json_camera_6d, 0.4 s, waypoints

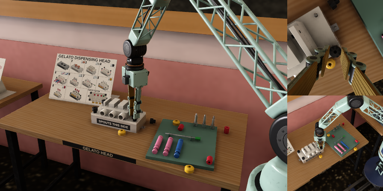R -47 88 1437, -2 92 40, 53 34 -77, 29. Base. Camera 765, 2 -92 -40
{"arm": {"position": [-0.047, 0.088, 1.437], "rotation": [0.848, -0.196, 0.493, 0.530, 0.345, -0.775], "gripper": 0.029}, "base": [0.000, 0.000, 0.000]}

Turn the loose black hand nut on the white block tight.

{"arm": {"position": [-0.046, 0.087, 1.439], "rotation": [0.991, -0.038, 0.127, 0.131, 0.402, -0.906], "gripper": 0.020}, "base": [0.001, 0.000, 0.000]}
